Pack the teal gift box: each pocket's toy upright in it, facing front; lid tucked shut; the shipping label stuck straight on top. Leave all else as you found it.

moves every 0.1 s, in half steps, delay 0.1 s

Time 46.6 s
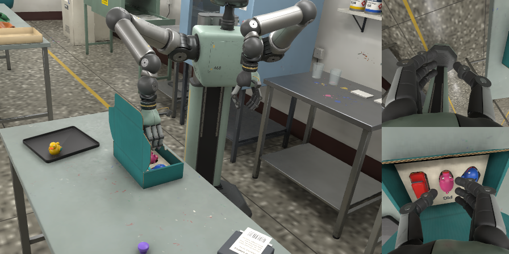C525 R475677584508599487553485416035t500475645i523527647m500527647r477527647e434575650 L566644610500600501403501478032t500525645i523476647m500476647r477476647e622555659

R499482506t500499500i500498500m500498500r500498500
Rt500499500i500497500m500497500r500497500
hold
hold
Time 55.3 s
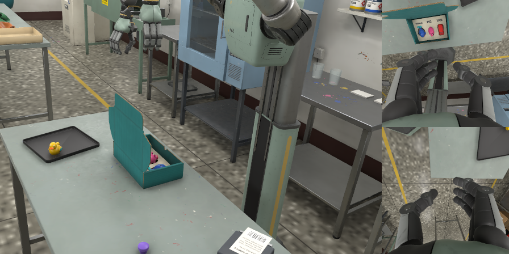C525 R431617692489599490425485436032t500475645i523524647m500524647r477524647e492517744 L469589606501600500464501593032t500525645i523476647m500476647r477476647e526500558

hold
hold
R501496503500502500500
R501494509497504501500
R500494515496506500500
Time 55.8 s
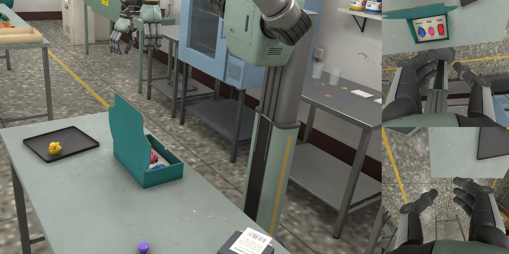C525 R431617693489599490424485436032t500475645i523524647m500524647r477524647e492517744 L469589606501600500464501593032t500525645i523476647m500476647r477476647e526500558

R501494522496508500500e512502514
R500494526495510502500e515502515
R498494530493512501500e517508520
R497494532491514501500e518512523
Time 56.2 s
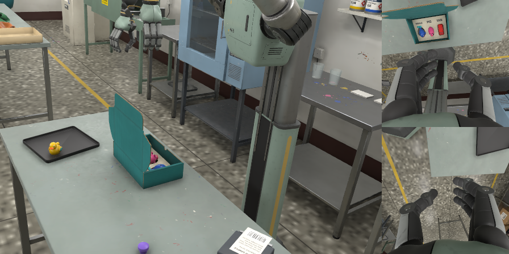C525 R430617698488598486420482442032t500475645i523524647m500524647r477524647e496519748 L469589606501600500464501593032t500525645i523476647m500476647r477476647e526500558

R499494532488514502500e522514525
R501498533487514501500e525520528
R504502532485516500500e524526530
R503506529485516500500e522530529
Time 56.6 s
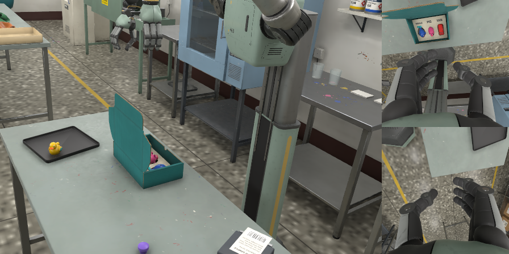C525 R429616705486597478415477453032t500475645i523524647m500524647r477524647e502522755 L469589606501600500464500593032t500525645i523476647m500476647r477476647e526500558

R504510526483516499500e523532527
R505514519481514498500e521540527
R505516513479514498500e518546525
R507520505477514497500
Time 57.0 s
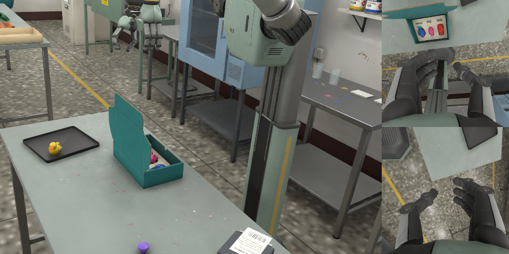C525 R429619710484593466410472467032t500475645i523524647m500524647r477524647e508530762 L469589606501600500464500593032t500525645i523476647m500476647r477476647e526500558

R507526494476512496500
R506528481474508495500e506560516
R504528469474506495500e503568514
R503528458474504495500e495572507
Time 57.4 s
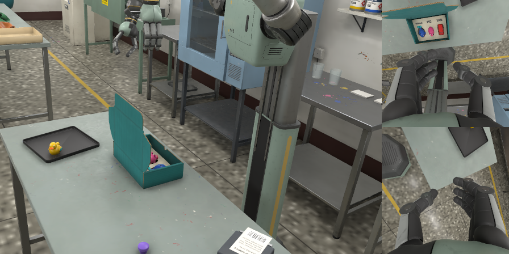C525 R429625707484585450407470480032t500475645i523524647m500524647r477524647e511542767 L469589606501600500464501593032t500525645i523476647m500476647r477476647e526500558

R501528446474502495500e487572499
R501526433474498495500
R499522421474496495500
R498520412476492496500e466564479
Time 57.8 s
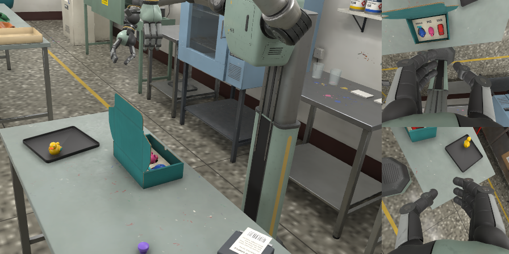C525 R429631693487574434405471486032t500475645i523524647m500524647r477524647e509556767 L469589606501600500464501593032t500525645i523476647m500476647r477476647e526500558

R497510405477490497500e460552472
R497502390477486497500e453550462
R501500392481486498500e449542461
R502492394483484499500e451534457
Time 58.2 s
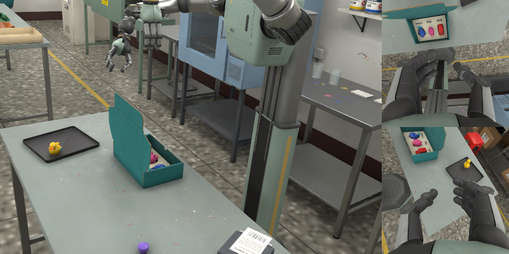C525 R428633672496562422406471482032t500475645i523524647m500524647r477524647e501568762 L469589606500600500464501593032t500525645i523476647m500476647r477476647e526500558

R503486397487482501500e446524453
R507484398488482502500e445514450
R508480401491482501500e447510447
R509478408493482501500e447500447
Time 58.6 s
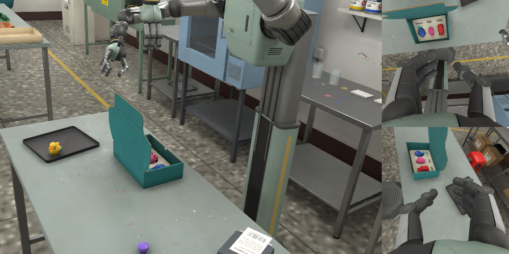C525 R429630649507554416409469472032t500475645i523524647m500524647r477524647e490574752 L469589606501600500464501593032t500525645i523476647m500476647r477476647e526500558

R514476412495482502500e449492447
R515476419498482499500e454484445
R517480429502484496500e452478445
R520480437503486493500e459476448
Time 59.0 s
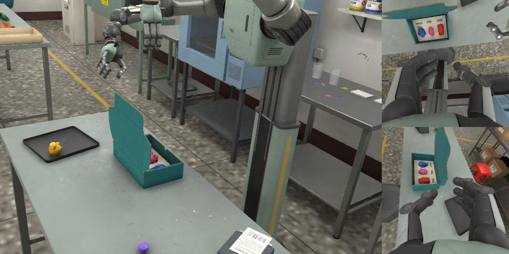C525 R431625631519552417414468461032t500475645i523524647m500524647r477524647e480572741 L469589606501600500464501593032t500525645i523476647m500476647r477476647e526500558

R523482447505488489500e465474450
R523484456507490488500e466472453
R525486463508490486500e472472453
R523490471511492485500e478472456
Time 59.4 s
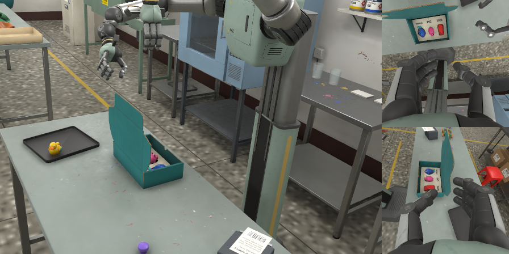C525 R436622620531554421415478452032t500475645i523524647m500524647r477524647e472566731 L469589606501600500464501593032t500525645i523476647m500476647r477476647e526500558

R520492478512496483500e475472461
R515492485511498485500e484476467
R514492488510498487500e485476470
R515494491511498489500
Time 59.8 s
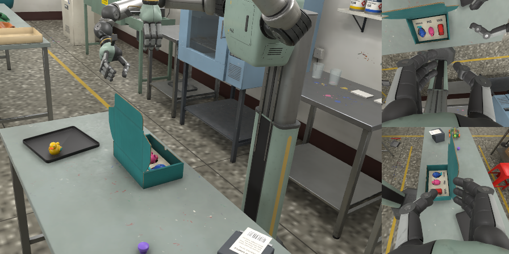C525 R439621616540556427415492447032t500475645i523524647m500524647r477524647e468560723 L469589606501600500464501593032t500525645i523476647m500476647r477476647e526500558

R511494494508498492500
R508496497505500493500
R505498498503500497500
hold
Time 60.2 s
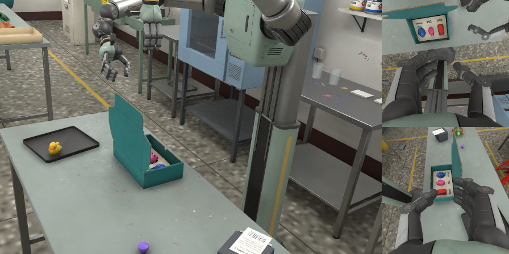C525 R441620615544557430415500447032t500475645i523524647m500524647r477524647e466557720 L469589606501600500464501593032t500525645i523476647m500476647r477476647e526500558

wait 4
R505500498
hold
hold
hold
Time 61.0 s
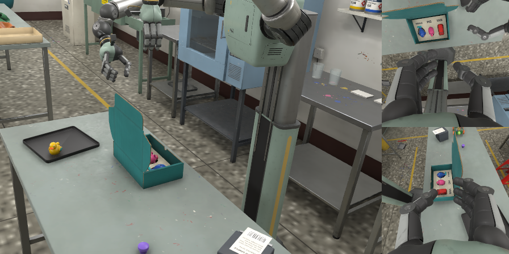C525 R441620615544557431416500446032t500475645i523524647m500524647r477524647e466557719 L469589606501600500464501593032t500525645i523476647m500476647r477476647e526500558

R502500494 L509512478512466498500
R502502490 L514528456521430496500
R500502485 L517532440525418493500
R500502485 L517530440524420491500
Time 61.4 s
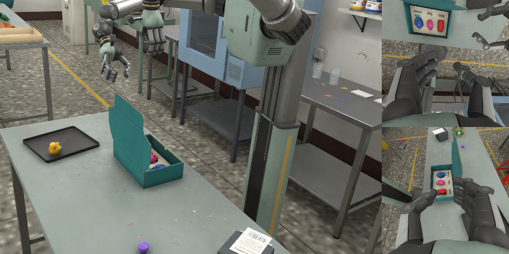C525 R441621614544557431416500446032t500475645i523524647m500524647r477524647e466558718 L471593601501600510435493576032t500525645i523476647m500476647r477476647e527505547

R500502489 L520528443525420487500
R501502492 L520526448525420482500
R501502492 L521524446522422479500e540554421
R502502490 L521522441523422477500
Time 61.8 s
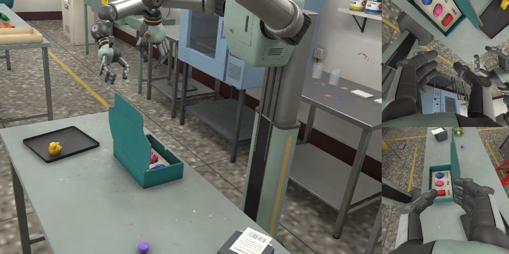C525 R440622611544557431416500446032t500475645i523524647m500524647r477524647e465558716 L474599589500596529403493522032t500525645i523476647m500476647r477476647e533519524

R500504489 L520522439523422473500
R499504487 L520522437522424468500
R501502487 L520522437523426466500
R502502490 L520522439522428464500
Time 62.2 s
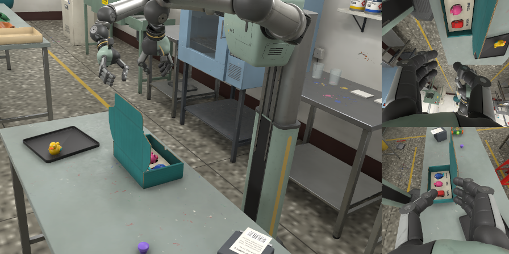C525 R440623609544557431416500446032t500475645i523524647m500524647r477524647e464559714 L478604576499590544408516464032t500525645i523476647m500476647r477476647e544532509

R501502492 L520520439521428461500
R499502491 L522522440521428461500e549538471
R499504491 L519522441521430461500
R500504489 L517524440522430459500
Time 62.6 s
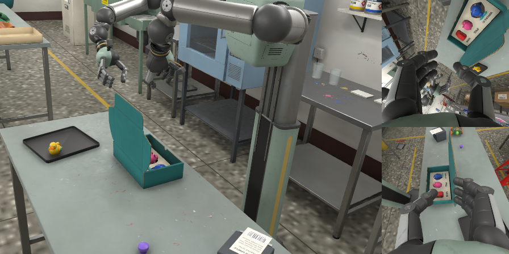C525 R439624606544557431416500446032t500475645i523524647m500524647r477524647e464559712 L482609562496582557448547428032t500525645i523476647m500476647r477476647e557542500

R500504489 L519526441521430457500
R499502491 L519526441522432455500
R501502494 L516528444523432456500
R501502492 L515532445524432454500
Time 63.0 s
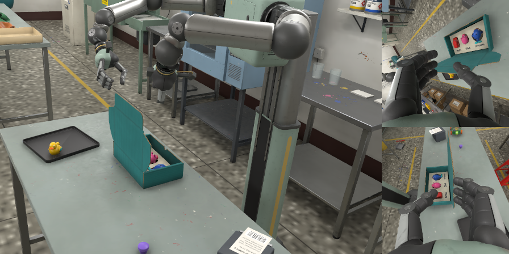C525 R439625604544557431416500446032t500475645i523524647m500524647r477524647e463560709 L485615549489574566508567426032t500525645i523476647m500476647r477476647e568551495

R499502491 L513534449524434454500
R499502491 L511536448526432455500
R499504491 L507538453527434457500e535526493
R499504491 L506544455530434456500e534524497
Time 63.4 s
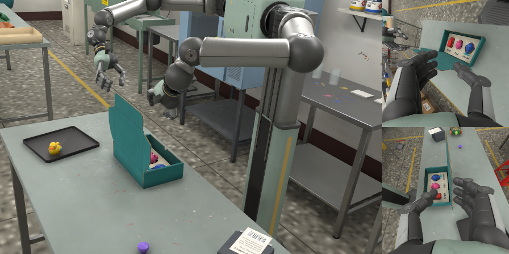C525 R438626602544557431416500446032t500475645i523524647m500524647r477524647e462561707 L487623537478567571563565458032t500525645i523476647m500476647r477476647e578558493

R501502492 L504550460532434455500
R501502494 L502554466533436458500
R499504493 L497560471535436459500
R499504491 L492564477538438457500
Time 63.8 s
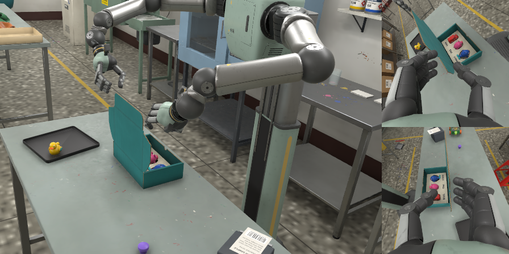C525 R438627599544557431416500446032t500475645i523524647m500524647r477524647e462561704 L487634528463559572590542512032t500525645i523476647m500476647r477476647e586564492

R499504491 L488572482541438459500
R499502493 L488572488542442464500
L493546495527464479500
R502498501 L499514502509488493500
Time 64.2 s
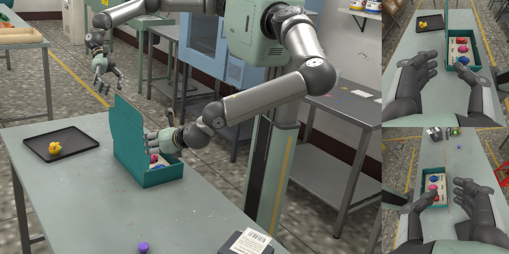C525 R437628597544557431416500446032t500475645i523524647m500524647r477524647e462562701 L484649524449551569582505557032t500525645i523476647m500476647r477476647e590573493

hold
hold
hold
hold
R503500503 L498498504
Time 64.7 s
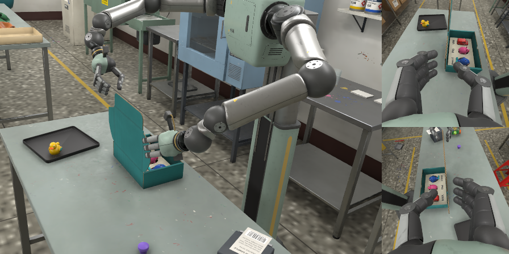C525 R437628597544557431416500446032t500475645i523524647m500524647r477524647e462562701 L484650524448550569581504559032t500525645i523476647m500476647r477476647e590575494

R501500507 L498498506
hold
hold
L501498503
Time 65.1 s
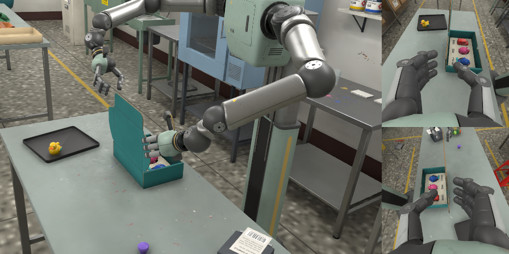C525 R437628597544557431416500446032t500475645i523524647m500524647r477524647e462562702 L483650524448550569581504559032t500525645i523476647m500476647r477476647e590575494

hold
R505500493t500503500i500497500m500497500r500497500e498494488 L499502508t500497500i500503500m500503500r500503500
R512508477501498498500t500505500i500495500m500495500r500495500 L492512518t500495500i500505500m500505500r500505500
R519516465m500495500r500495500 L486518527i500505500m500505500r500505500
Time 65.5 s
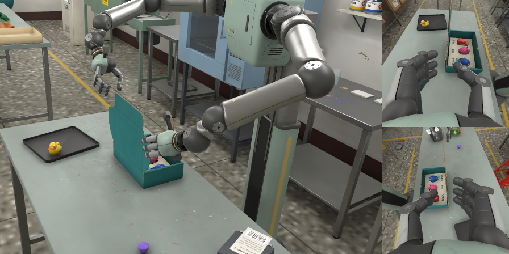C525 R438628596544557431416500446030t500476645i523523647m500523647r477523647e461562701 L483651526448550569581504559030t500524645i523477647m500477647r477477647e589575494

R524526460t500505500i500495500m500495500r500495500 L483520530t500495500i500505500m500505500r500505500
R527530464t500504500i500495500m500495500r500495500 L482520532t500495500i500505500m500505500r500505500
R526526470500500500500t500504500i500495500m500495500r500495500 L481520533t500495500i500505500m500505500r500505500e473514506
R520518478t500504500i500495500m500495500r500495500 L486514529t500495500i500505500m500505500r500505500
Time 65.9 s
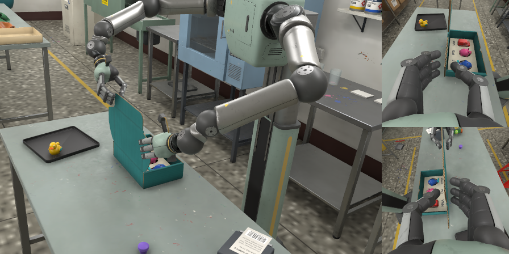C525 R443634587545557432416501445019t500481645i523517647m500517647r477517647e461565695 L479656531448550569581504559018t500519645i523483647m500483647r477483647e586579495

R508508491t500504500i500495500m500495500r500495500 L494504515t500495500i500505500m500505500r500505500
Rt500504500i500495500m500495500r500495500 Lt500495500i500505500m500505500r500505500
Rt500504500i500495500m500495500r500495500 Lt500495500i500505500m500505500r500505500
Rt500504500i500495500m500495500r500495500 Lt500495500i500505500m500505500r500505500
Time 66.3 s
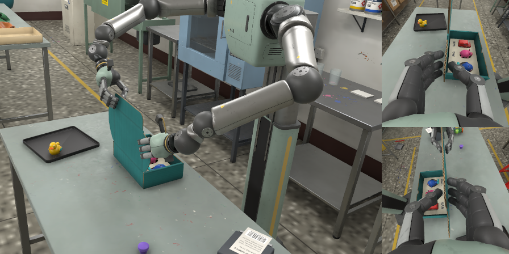C525 R444636585545557432416501445009t500485645i523511647m500512647r477512647e461567693 L477657534448550569581504559007t500514645i523489647m500489647r477489647e583580495

Rt500504500i500495500m500494500r500495500 Lt500495500i500506500m500506500r500506500
R504498506497500507500t500504500i500495500m500494500r500494500 Lt500495500i500505500m500505500r500505500
R509500508487498520500t500504501i500496500 Lt500498499i500501499m500501499r500501499
R514504513476498535500t500502499i500498499m500498499r500499499 Lt500492496i500503498m500503498r500503498
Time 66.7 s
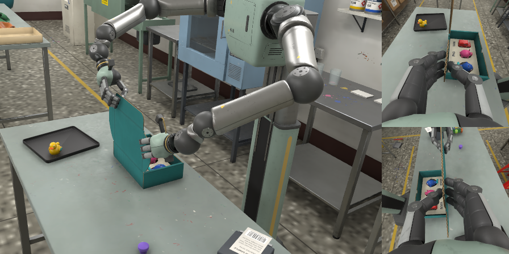C525 R444636585543558430416496445000t500488645i523507647m500507647r477507647e461567694 L477657534448550569581504559000t500511646i523493647m500493647r477493647e583580495

R519506517466500555500t500508496i500495497m500496497r500498498 Lt500486492i500506496m500506496r500506496
R523512518457500569500t500513492i500491495m500493496r500494496e526532596 Lt500484492m500507497r500508496
R523516518454500572500t500515492i500487494e532540583 Li500506498m500508497r500509496
R521524518453500574500i500485494m500492497r500495498e534550567 Lr500510496
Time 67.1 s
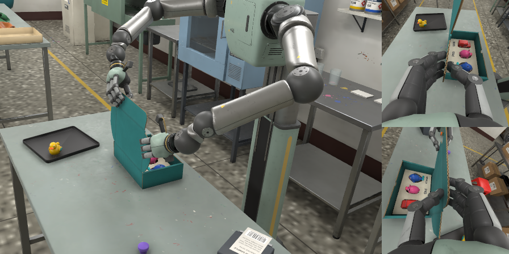C525 R448637587520549415429448453000t500490644i523512648m500506647r477502645e465572712 L478657534448550569581504559000t500509644i523494646m500493646r477492647e583580495

R517530516454500572500t500513494i500482492
R513536514456498572500i500480492
R511542511455500574500m500491496
R508544508455500574500
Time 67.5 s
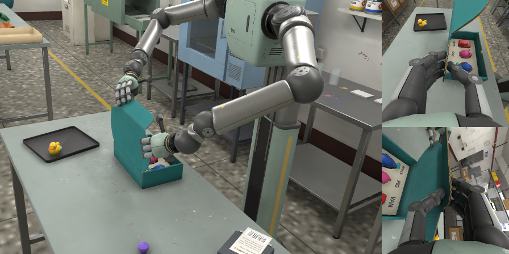C525 R451639589501520402469407481000t500492643i523512648m500507647r477502645e473584723 L477657534447550569581504559000t500509644i523495646m500494646r477493647e583580495

R504546506455500574500t500511495m500490496r500494498e528590455
R501544503455500574500i500484493r500492496
R498540499455500574500
R500536500464500559500i500487494r500489495
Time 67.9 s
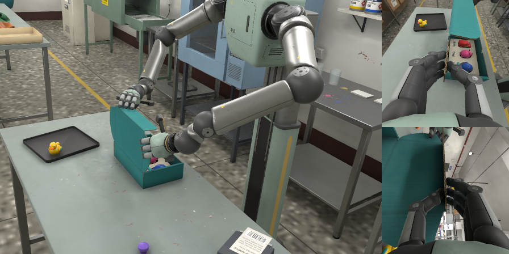C525 R451645589499483401523404516000t500492644i523508647m500507647r477506646e479603715 L477657534447550569581504559000t500509644i523494646m500494646r477493646e583580495

R503526503483500530500
hold
Ri500489495r500487494
hold
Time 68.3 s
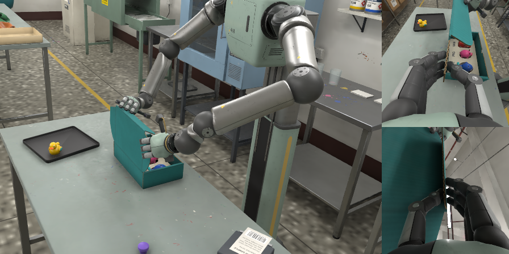C525 R450647589503470405542414528000t500492644i523507647m500507647r477507646e485615704 L477657534448550569581504559000t500509644i523494646m500494646r477493646e583580495

R503506503511500485500t500506497i500494497m500494498r500492497
R505496504530500456500t500501500i500499500m500499500r500499500
R508486508544500434500t500499500i500501500m500501500r500501500e455406579
R508480508552500424500i500501500e456394572
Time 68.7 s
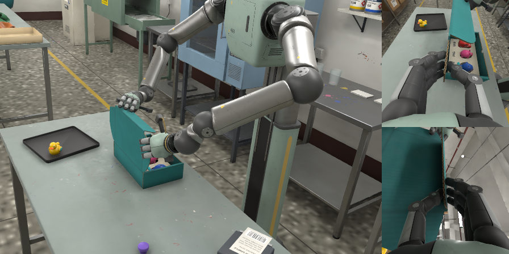C525 R450645589498483401523404516000t500491644i523508647m500509648r477509647e482609711 L477657534448550569581504559000t500509644i523494646m500494646r477493646e583580495

R504476506552500424500t500499499i500501499m500500499r500500499e465402552
R500476504547498431500t500498500m500500499e472418529
R496476509537500444500t500495500i500504499m500503499r500502499e478432517
R494476528524500465500t500491501i500508500m500509499r500507499
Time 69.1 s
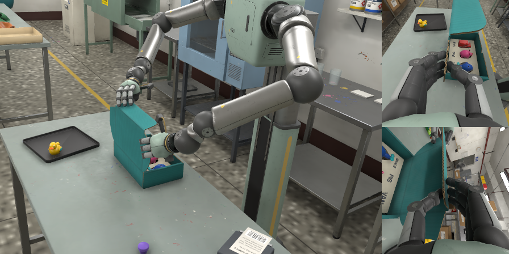C525 R451641590500520402470406481003t500490644i523510647m500511647r477511647e474588723 L477657534447550569581504559000t500509644i523494646m500494646r477493646e583580495

R497476549512498481500t500488501i500511500m500511499r500512499
R497474562505498489500t500487501i500511500m500511500r500512500
R491482568507500483500i500508500r500508501
R463496567522500459500m500504500
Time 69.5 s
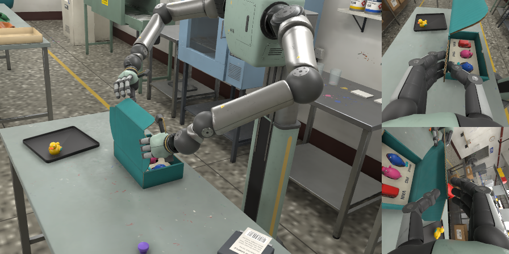C525 R450637601504529404456415472026t500478645i523521647m500521647r477522646e475579731 L477657534447550569581504559000t500509644i523494646m500494646r477493646e583580495

R440516555535500434500r500501500e477464477
R422536534538502423500t500499500e459478433
R423546513538504423500
R446542490535502428500
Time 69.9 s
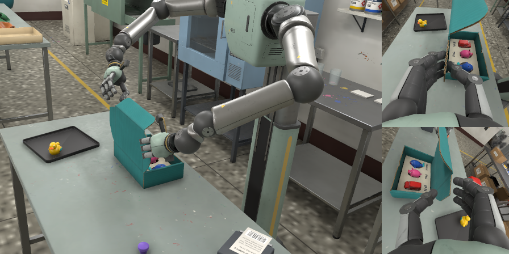C525 R436643611522546414423454456032t500474645i523524647m500524647r477524646e472573728 L477657534447550569581504559000t500509644i523494647m500494646r477494646e583580495

R471532477532502435500
R489518480522502459500
R499504493509500484500
R503498503
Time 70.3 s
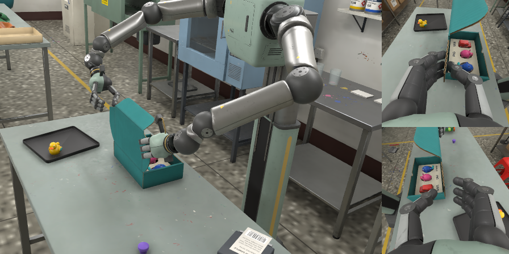C525 R430650607541550424413497451032t500474645i523524647m500524647r477524646e464575704 L477657534448550569581504559000t500509644i523494647m500494646r477494646e583580495

hold
R502500501t500502500i500498500m500499500r500499500
R510506487499500502500t500505500i500495500m500496500r500496500
R521514472i500494500m500495500
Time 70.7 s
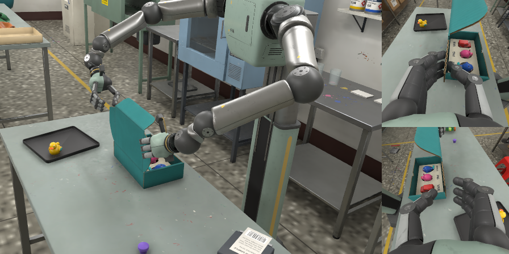C525 R430650607541550424413497451031t500475645i523523647m500524647r477524646e464575702 L477657534447550569581504559000t500509644i523494647m500494646r477494646e583580495

R527520464499500502500t500505500i500494500m500495500r500496500
R528524464t500505500i500494500m500495500r500496500
R523518473t500505500i500494500m500495500r500496500
R513510484t500505500i500494500m500495500r500496500
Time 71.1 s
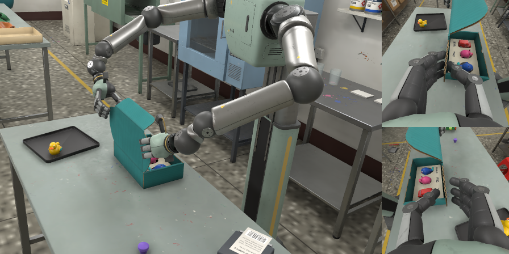C525 R435654599541550424413496451020t500480645i523516647m500518647r477519646e464579699 L477657534448550569581504559000t500509644i523494647m500494646r477494646e583580495

Rt500505500i500494500m500495500r500496500
R504500502t500505500i500494500m500495500r500496500
Rt500505500i500494500m500495500r500496500
Rt500505500i500494500m500495500r500496500
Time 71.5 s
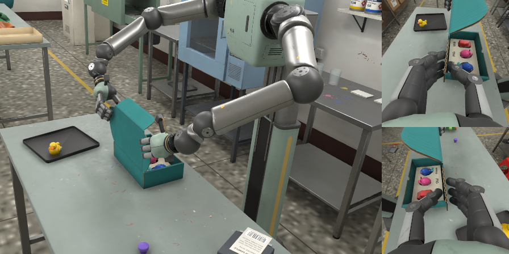C525 R436655597541550423413496451009t500486645i523510647m500512647r477514646e464580698 L477657534448550569581504559000t500509644i523494647m500494646r477494646e583580495

Rt500505500m500495500r500495500
R503498503500502500500t500505500i500499499m500495500r500495500 L501498503500498500500
R511502505499522502500t500501500m500495500r500495500 L508500508497478501500
R520504509498546506500m500499500r500495500e540552609 L513500514494452504500
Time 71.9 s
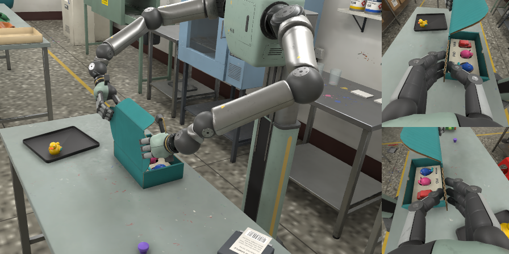C525 R436655597538550422411496454000t500490646i523507647m500508647r477509647e464580699 L477657534445550567579504561000t500509644i523494647m500494646r477494646e584580495

R526500515500560504500t500502499i500498499m500498499r500500499e555560619 L519500521495438502500
R527498514502566501500t500508497i500495499m500495498r500498499e556548598 L519500526500434500500
R525500507500566496500t500514494i500493498m500492497r500493497 L514500523507434499500
R524500499498560490500t500517492i500492497m500490496r500488495 L509500524510438498500
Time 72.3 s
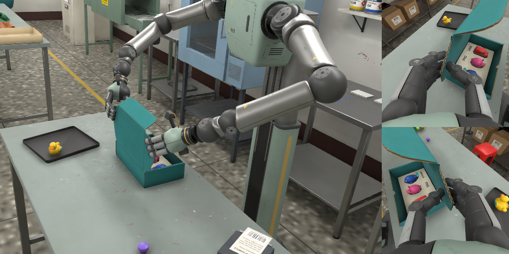C525 R440655599500551414400494497000t500491645i523505646m500508647r477511647e475590722 L480657537421550536544506589000t500509644i523495646m500493647r477491647e599579495

R527500494497558488500t500515492m500489495r500487494 L506502527512442498500m500509496r500513495
R533500490495558487500t500514493r500486494 L504502532515444500500e484544513
R538502488493556486500 L503502538519444502500t500488494r500515493
R539504484489552485500i500492496e524548484 L501504539523446503500
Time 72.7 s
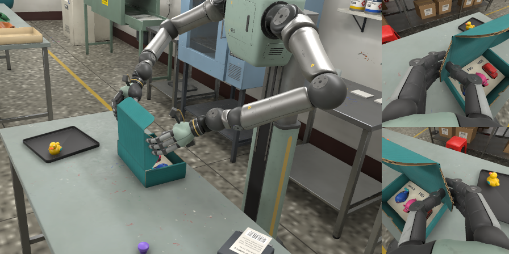C525 R444655599467550420409504540000t500493644i523505647m500508647r477511647e483597730 L482657541413550504502497600000t500508644i523495646m500492647r477490648e600584497

R538506482482550481500e525554476 L499506539525448507500
R541508481475550478500r500489496e534564471 L501508539531450513500t500487494i500506497r500512495
R535510485477538482500 L504510532526462511500
R524508489 L504508517513482506500
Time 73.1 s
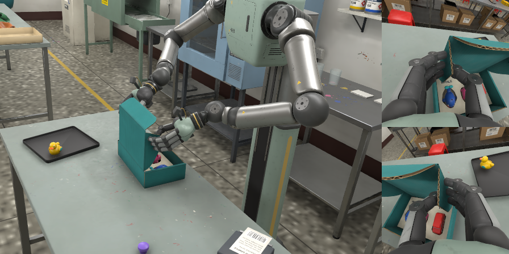C525 R450656598445546430432523569000t500491645i523505646m500507647r477509646e489608727 L482657548414546480466476591000t500510645i523495646m500493646r477492647e595601505

R513506490497502497500 Lt500485492i500504499m500508497
hold
R510506491 L499504506
R510506491
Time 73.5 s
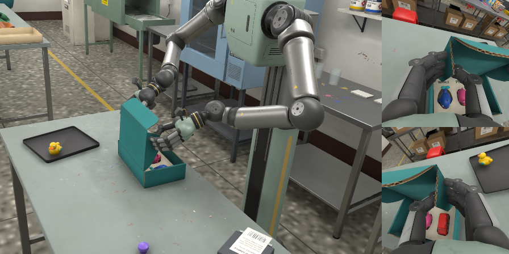C525 R450656598443546432436527572000t500491645i523505646m500507647r477510646e491611726 L482658548414545477462474589000t500510645i523495646m500493646r477491647e594607508

R518510494497496501500 L506510511501502503500
R532520503491496505500 L519518521500502511500
R544530510487496510500 L529528528497502516500
R549538512486496512500t500516492i500493498r500491497 L535536530495502517500
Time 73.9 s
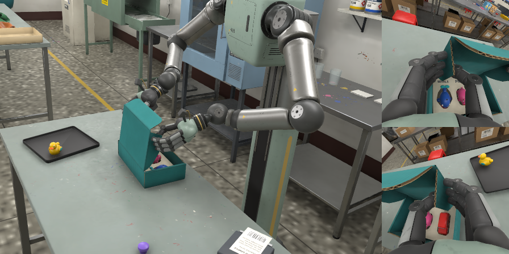C525 R453657599441540430435528570000t500491645i523504645m500507647r477510647e494613727 L485659550411540476464472589000t500510645i523495645m500493646r477491647e595609510

R547546512486496512500 L533542529495502517500t500484492i500503499
R541550511488494512500 L527544524493504517500
R535552509491494516500 L521544522491504516500
R528550506492496514500e525524487 L517544520489504515500
